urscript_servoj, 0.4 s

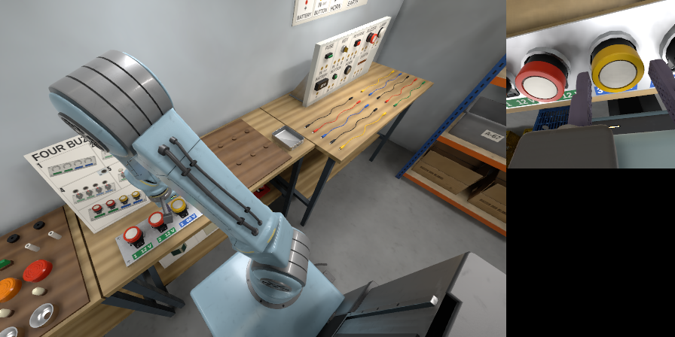R joints -33 31 -16 127 12 29 -7, 436 136 856, 0 0 -100, 1 -100 0, 54. Torso joints 484. Base. Camera -1 135 1466, 49 -41 -77, -65 -76 0
servoj([-0.5771, 0.5337, -0.2848, 2.2105, 0.2123, 0.5041, -0.1152])
rq_move(62)
set_torso([0.484])
set_base([0.000, 0.000, 0.0000])

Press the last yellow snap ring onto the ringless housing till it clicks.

servoj([-0.4678, 0.4531, -0.2787, 2.1936, 0.1246, 0.5758, -0.2733])
set_base([0.000, 0.000, -0.0001])
